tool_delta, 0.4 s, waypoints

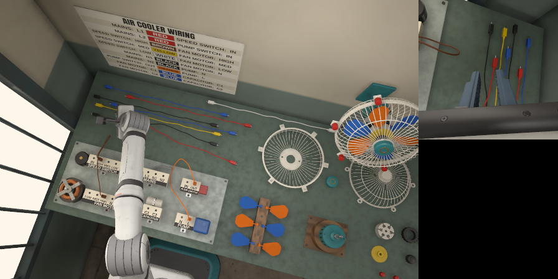R -325 1104 379, -47 82 33, 3 -37 93, 22. Base. Camera 1255, 0 96 27, 100 0 0

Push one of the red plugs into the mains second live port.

R452521565501537543500
